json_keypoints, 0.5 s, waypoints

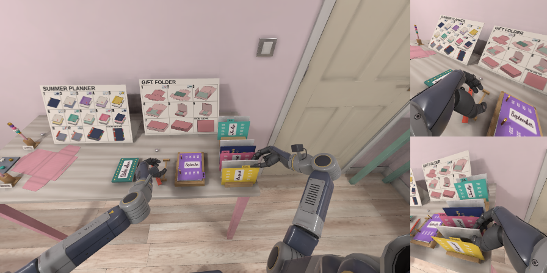R 506 -248 108, 6 75 -65, 99 -12 -5, 13, tips 15 33 124, 23 61 125, 6 60 125, -10 40 66, -21 39 60. L 533 147 83, 60 -48 -65, -70 -70 -13, 29, tips 15 -25 124, 24 -69 125, 6 -69 125, -10 -40 66, -21 -39 59. Base. Camera 114 -7 665, 71 -6 -70, -8 -100 0
{"right": {"points": [499.5, -338.7, 186.2, 490.2, -246.1, 108.7, 522.7, -250.1, 107.0], "thumb": [15.3, 32.7, 124.3], "index": [23.5, 60.7, 125.2], "middle": [6.2, 60.3, 124.9], "ring": [-10.1, 40.1, 66.3], "little": [-21.2, 39.4, 59.8]}, "left": {"points": [461.2, 204.1, 160.8, 515.2, 129.6, 79.9, 550.0, 164.0, 86.5], "thumb": [14.8, -24.6, 124.1], "index": [24.0, -68.8, 124.9], "middle": [5.8, -69.3, 124.6], "ring": [-10.0, -40.2, 65.9], "little": [-21.1, -39.3, 59.5]}, "base": [0.0, 0.0, 0.000]}

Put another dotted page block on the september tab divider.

{"right": {"points": [499.6, -337.6, 185.6, 494.9, -245.5, 107.9, 517.6, -248.3, 106.7], "thumb": [15.3, 37.7, 124.3], "index": [23.5, 55.7, 125.2], "middle": [6.1, 55.6, 125.6], "ring": [-10.2, 40.1, 65.4], "little": [-21.7, 39.4, 59.1]}, "left": {"points": [461.5, 204.1, 160.8, 515.3, 129.6, 79.8, 550.2, 164.0, 86.4], "thumb": [14.8, -24.7, 124.3], "index": [24.1, -69.0, 125.0], "middle": [5.8, -69.4, 124.7], "ring": [-10.1, -40.2, 65.8], "little": [-21.2, -39.3, 59.4]}, "base": [0.0, 0.1, 0.000]}
